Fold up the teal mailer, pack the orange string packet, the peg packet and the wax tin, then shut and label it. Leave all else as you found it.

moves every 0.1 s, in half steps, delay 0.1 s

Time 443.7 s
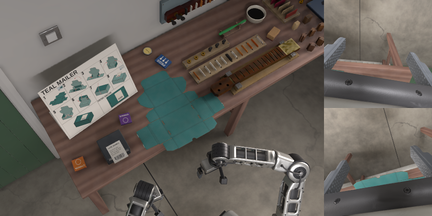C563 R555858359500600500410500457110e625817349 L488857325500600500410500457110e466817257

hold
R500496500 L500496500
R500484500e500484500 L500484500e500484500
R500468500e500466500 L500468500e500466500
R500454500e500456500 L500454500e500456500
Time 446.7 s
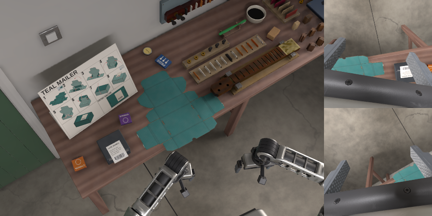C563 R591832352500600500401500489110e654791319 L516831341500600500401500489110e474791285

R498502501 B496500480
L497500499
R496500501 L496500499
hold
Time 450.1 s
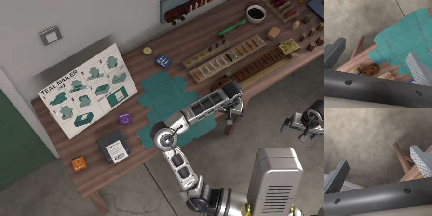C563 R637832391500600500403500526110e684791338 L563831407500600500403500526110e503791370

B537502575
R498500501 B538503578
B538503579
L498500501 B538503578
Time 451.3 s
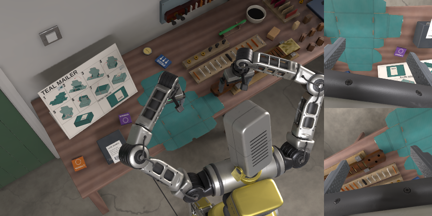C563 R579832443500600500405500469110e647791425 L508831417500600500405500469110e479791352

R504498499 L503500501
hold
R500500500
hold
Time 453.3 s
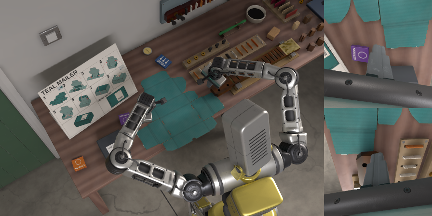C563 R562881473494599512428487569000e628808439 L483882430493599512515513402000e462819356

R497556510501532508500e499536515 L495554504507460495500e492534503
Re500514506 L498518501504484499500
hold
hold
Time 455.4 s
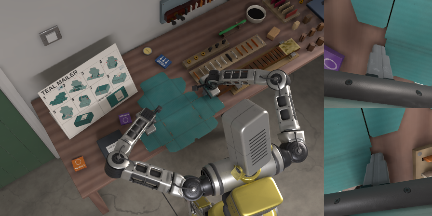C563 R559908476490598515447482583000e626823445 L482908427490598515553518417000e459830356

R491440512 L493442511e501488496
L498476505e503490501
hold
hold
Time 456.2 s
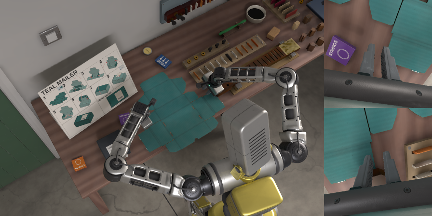C563 R561898473477596517446473580020e637817444 L480895429505599516561510422014e458830351

R533496425506484547500e636546482 L491466499502474444500
R533498425506484547510e630566473 L493466498497476444507
R530500430508482546500 L493464498495478443500
R528504435512480545500 L490464497493480443506
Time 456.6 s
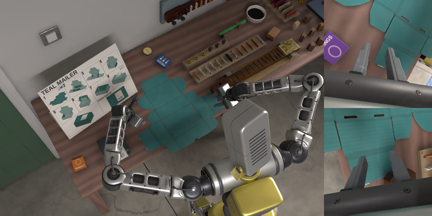C563 R567897459448583517450453573040e665825440 L479889428536591521573487433028e457834344

R523510439515478541500 L491462499489482445500
R518516443517476541500 L491460499486482443507
R514520449518474538500 L490460497484484442500
R512524451520472538500 L490460495482488443507
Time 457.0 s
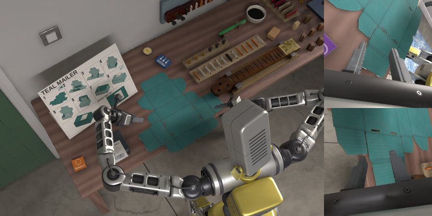C563 R573898444419557513460430559040e684840430 L476880428570568524568448448041e456837345

R512528451522472537500 L488460496480490443500
R515528452522474537500e520550472 L489458498480492443507
R515528452522474537500e507540485 L486458496478496444500
R514526455521476535500e495532498 L486460496479500448500
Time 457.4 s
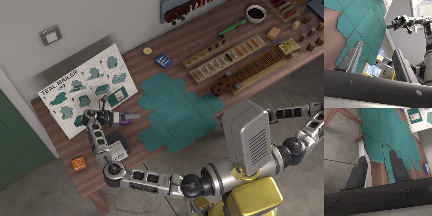C563 R576904433405532502471413539040e691852422 L474871427590537523543418462055e457841351

R508516469514484523500e492520503 L490476497486500467500
R502504489e496508501 L497490499
R499500498
hold
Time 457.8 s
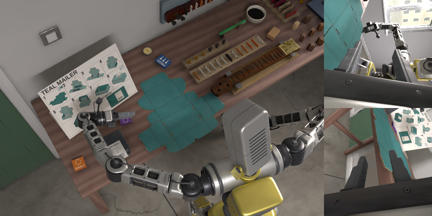C563 R578907427401516494483405527040e690856422 L472866426597516521521407471055e458844356

hold
hold
R476502492507506502492
R452504483515514505500
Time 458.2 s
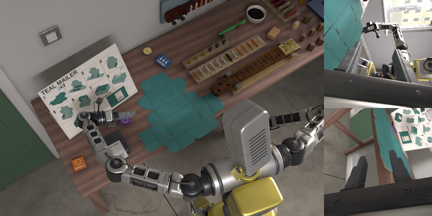C563 R578907427402516494483405527040e690857422 L472865426597516521521407471055e458844356

R443506482517516505500
R445504488514512504500e479576482
R442502493510510505500e472578480
R441502495510508505500e470586468
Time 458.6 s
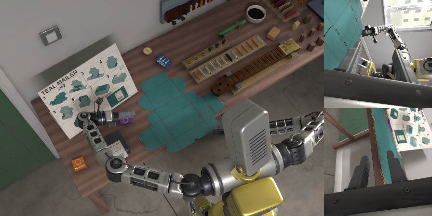C563 R565908424401513505488402518032e687871419 L472865426597516521522407471055e458844356

R442502493510508505497e467600442
R444498492512506504500e459616408
R456496496510506503497e457608390
R480496503505506502500e471568417
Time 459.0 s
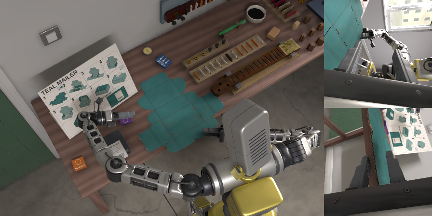C563 R554908422401509510492401512029e679892408 L472865426597516521522407471055e458844356

R496494506e488526460
R501494504e498508488
Re501502497
hold
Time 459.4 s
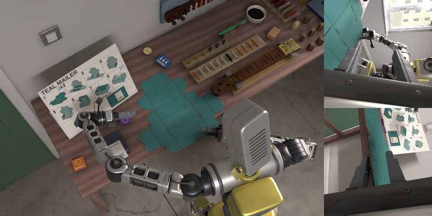C563 R551907423401507512494401510029e675901397 L472866426597516521522407471055e458844356

R500500500500500500471
hold
hold
hold
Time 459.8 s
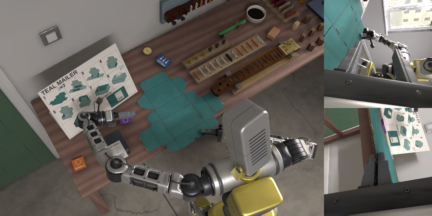C563 R551907423401507513494401510003e675901397 L472865426597516521522407471055e458844356

hold
hold
R497492499483500489500e478526457
R496486501467500480500e462542439
R500488506458502472500e454538461
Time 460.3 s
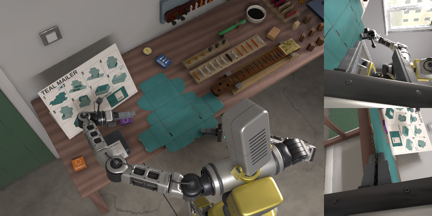C563 R551905422401513511489402517003e674903394 L472865427597516521522407471055e458844356

R499490509457502473500e454524497
R499490509456502471500e454516520
R496490508456500471500
R494490508457500473500
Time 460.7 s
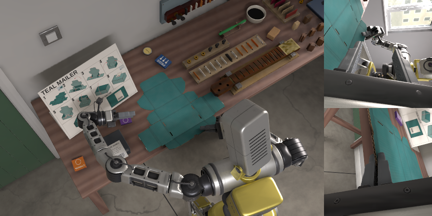C563 R551903424405532506474413542003e665908391 L472865426597516521522407471055e458844356

R494490508457500473500
R491490505457502473500
R486492503457504473500
R484494502457504473500
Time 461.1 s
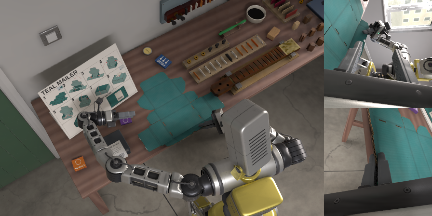C563 R550900426413549494459436565003e655908402 L472865426597516521522407471055e458844356

R484494503457504473500
R484494503455504474500e442486540
R483496506455504475500
R483498506457504475500
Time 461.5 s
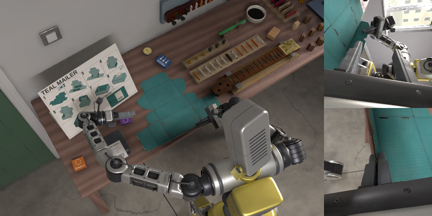C563 R546899427423561480453468582003e643905412 L472865426597516521522407471055e458844356

R483498506458504477500
R483500506456504477500
R485502505456504477500
R485504505456504477500e456486513
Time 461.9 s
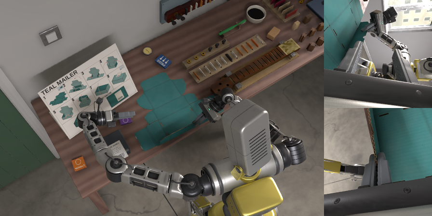C563 R542898428435564459453508588003e633901419 L472865426597516521522407471055e458844356

R486504507456506477500
R486506507456506477500
R486508507457506479500
R485508505457506479500e479478518
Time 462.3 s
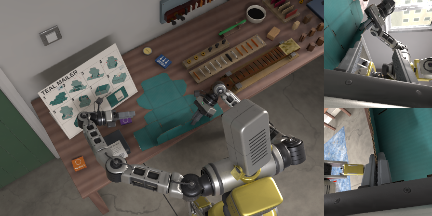C563 R540899429443560444459539583003e624898422 L472865426597516521522407471055e458844356

R487510505457504481500e481478517
R491506505472504487500
hold
hold
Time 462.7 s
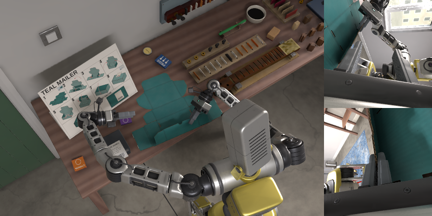C563 R537900431448549430469566569003e619893425 L472865426597516521522407471055e458844356

R502502499503500501500
R502498495516500509500
R505490490533500516500
R506486487545500520500 L500500500
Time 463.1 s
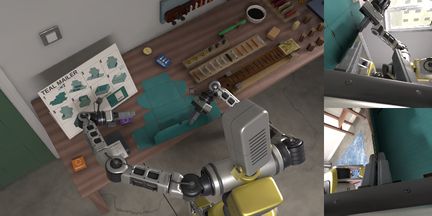C563 R537900430446552434467558574003e621894425 L472865426597516521522407471055e458844356

R506484487546500522500
R507484485546498522500
R507484485546498522500e530516487
R507484485546498522500e528516484
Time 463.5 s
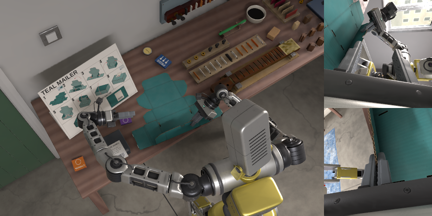C563 R539897427438562452461528588003e629897423 L472865426597516521522407471055e458844356

R507484485546498522500
R507484485545498520500
R507484485543498521500
R505484485544498523500
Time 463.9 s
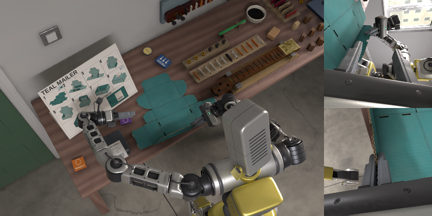C563 R540893424427564476458486590003e635900420 L472865426597516521522407471055e458844356

R506484487546496522500
R506484487546496522500
R509486488547496524500e536516470
R509486488545496525500
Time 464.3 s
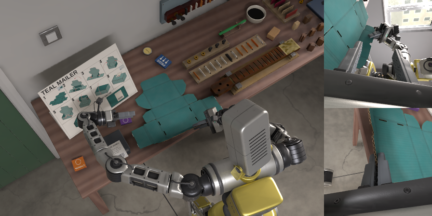C563 R541890421419558493461455580003e643903416 L472865426597516521522407471055e458844356

R507484489545494525500
R506484492547494524500e537514461
R507486495547494524500e540512458
R508484497545492525500
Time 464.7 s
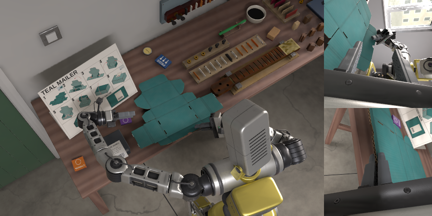C563 R543887419409540508470422555003e651906409 L472865426597516521522407471055e458844356

R506484498543492527500
R504484501544490529500
R505484502544490529500
R506482504544488529500
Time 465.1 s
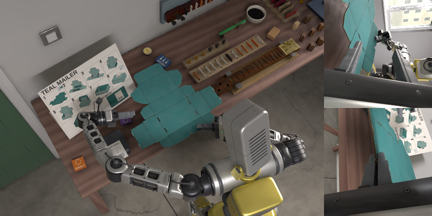C563 R544884419402518511485404524003e661905404 L472865426597516521522407471055e458844356

R504482505542486528500
R502488506526492519500
R501494504510498509500
hold
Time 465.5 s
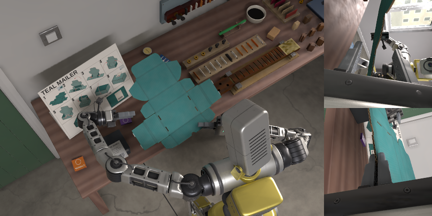C563 R545881420400500506500400500003e670898409 L472866427597516521522407471055e458844356

R500498500500500500500
hold
hold
R500500500 L517498507503500503500
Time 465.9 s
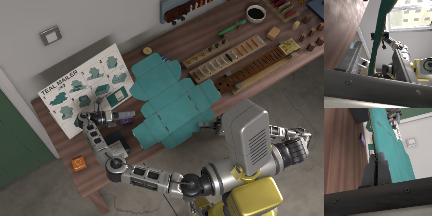C563 R545881420400500506500400500003e670898409 L472865426597516521522407471055e458844356

L535496515506500504495
L551496524505500502500e497488492
L557502531503500501495
L561504536
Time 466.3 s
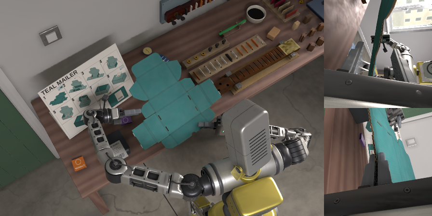C563 R545881420400500506500400500003e670898409 L480865430596517521523408468045e458843355

L562504538500500500495
L562502538
L559502534
L535502522
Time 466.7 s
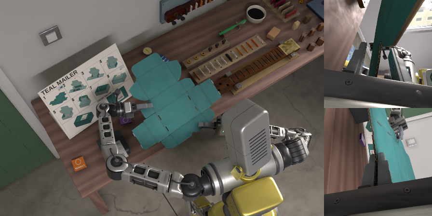C563 R545881420400500506500400500003e670898409 L493866438596517521523408468040e459842358

L512502509
hold
hold
L499500498500500500460
hold
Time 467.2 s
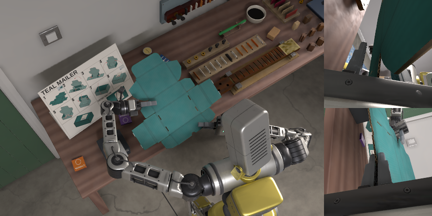C563 R545881420400500506500400500003e670898409 L496866440596517521523408468040e459843360

L500500500
hold
hold
hold
R493508505486502490500 L494516508515502512500
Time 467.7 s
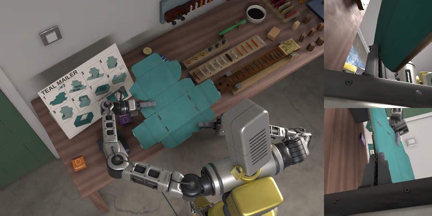C563 R545881420400500507500400500003e670898409 L496866440596517521523408468002e459843360

R485518512472504480500 L491532516531504523500e502496512
R481524513466504476500 L489540517537504527500
R481522513467504478500 L491542516537504527500
R483520512467504478500 L491542512537504527500
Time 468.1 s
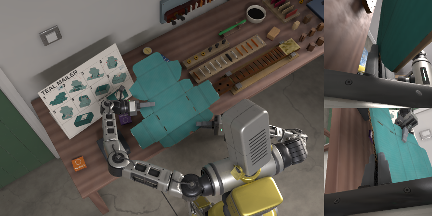C563 R543884422401514508488402517003e665901409 L494871442594525522533418453002e460843362

R483520512466502480500 L495542510537502527500
R486520514467502480500 L496542506537502527500
R487520511468502482500 L499542504536502525500
R487520511470502481500 L501542502534502524500
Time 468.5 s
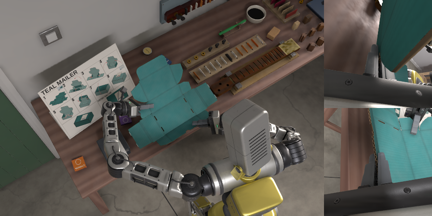C563 R540889424405532504472413541003e657902413 L493880444589535528545441433002e460844360

R489520510471502483500 L500538500533502522500
R489520510473502484500 L502538499531502521500
R491518510474502486500 L503536497528502520500
R492518507476502485500 L503534497526502519500
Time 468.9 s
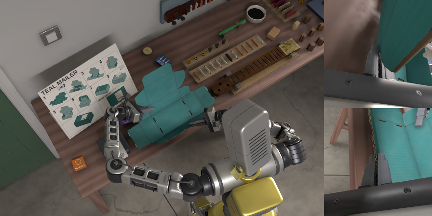C563 R538894427411546497461429559003e650900417 L493888445584541537551466421002e458847356

R492516507478500486500 L502532495525500517500
R494516506479500488500 L504530494522500514500
R494514506481500490500 L505526496519500512500
R496512506484502491500 L505522496519502512500e498502488
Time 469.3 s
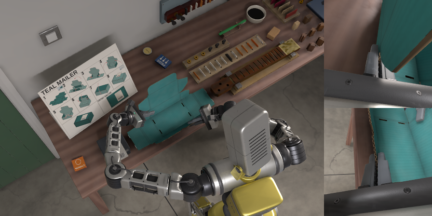C563 R536897428417554488455445570003e646899421 L493895444579543544554487417002e457849351

R495510504487500494500 L505520496516500509500
R496506501492500496500 L503512497508500506500
R498504501
hold
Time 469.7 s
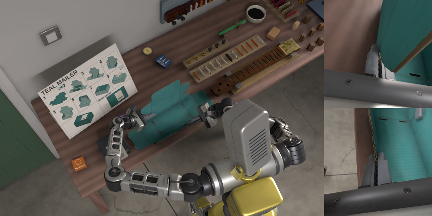C563 R536899429420557483452454575003e643898422 L494899443576544549554500416002e457850348

hold
R500500500
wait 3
R500500500500500500519
hold
hold
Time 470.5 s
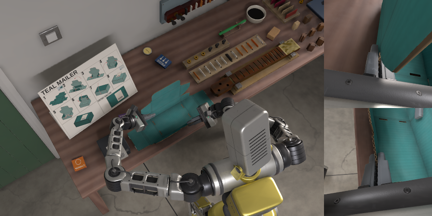C563 R536899429420557483452455575003e643898422 L494899443576544548554500416002e457850349

hold
R509494501
R534480505503500501500
R554466509503500503500
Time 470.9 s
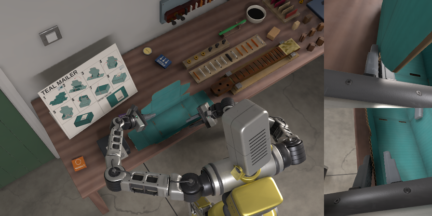C563 R536899429420557483452455575022e644898423 L494899443576544548554499416002e457850349

R563458510503500503500
R561466506503500503504
R558492501503500501500
R553516494500500500507
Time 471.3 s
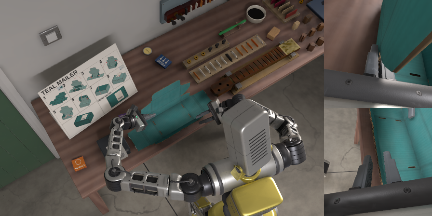C563 R549891431419556485453452574023e655894423 L494899443576544548554499416002e457850349

R550526491
R538538499500500500500
R510568518
R486574533
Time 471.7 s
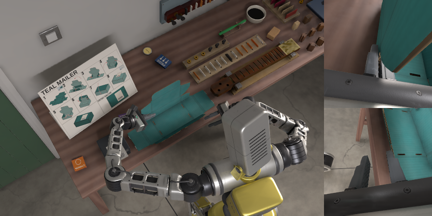C563 R559896430418556485453451574030e667894417 L494899443576544548554499416002e457850349

R473536537
R468492535500500500512
R463476528
R452476519503502501508
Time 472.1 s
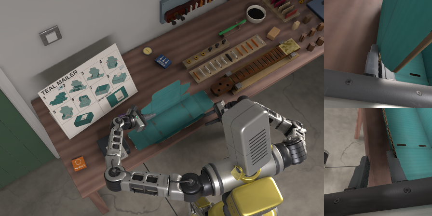C563 R555904436419556484453452574040e663896418 L494899443576544548554500416002e457850349

R444484497
R443488484500500500485
R448492480e451510505
R462498475500500500494
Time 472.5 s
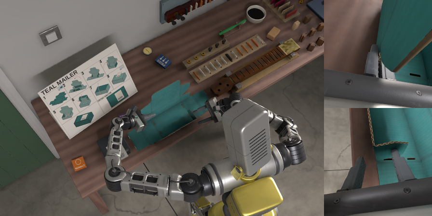C563 R544901437419556485453451574034e652896422 L494899443576544548553499416002e457850349

R477506472
R490508478
R498504488
R499502496
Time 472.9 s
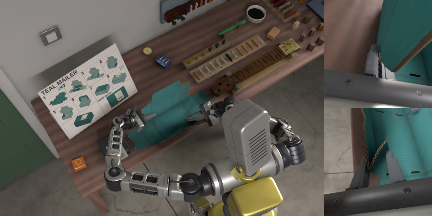C563 R538901433419556486453451574028e647898421 L494899443576544548553499415002e457850349

hold
R500502500500500500471
hold
hold
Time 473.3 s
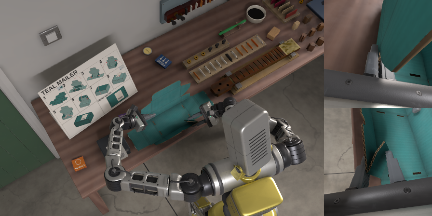C563 R538901432419556485453451574020e647898421 L494899443576544548553499416002e457850349

hold
hold
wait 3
R499500498499498498510
R499500498499498498507
